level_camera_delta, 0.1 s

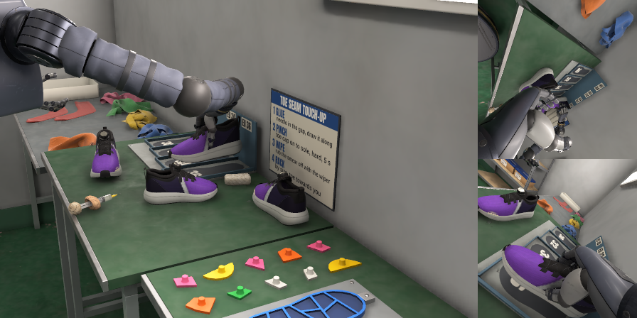R -102 527 1630, -6 99 11, -56 -12 82, 37, tips 15 17 124, 21 71 125, 4 68 125, -13 68 121, -28 73 109. L -595 400 1781, 94 -33 9, -34 -94 6, 73, tips 15 -3 124, 21 -91 125, 4 -91 125, -12 -91 121, -27 -89 109. Base. Camera 1504, 0 34 94, 100 0 0

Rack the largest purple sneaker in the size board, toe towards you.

R500503501500501500485t499529492i500485496m501491497r500495499l501499500 L500500500t500500500i500500500m500500500r500500500l499496498 B500500500
